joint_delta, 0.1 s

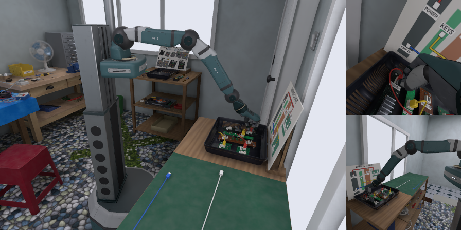R joints 8 83 61 -5 16, 767 -73 826, 11 15 -98, 94 -35 6, 0, tips 16 38 124, 16 58 125, 7 45 63. Torso joints 800. Base. Camera 377 -1080 1358, -5 91 -42, 100 6 2

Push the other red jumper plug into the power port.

R498515485506501501t505534482i507465480m500500500 B500500500
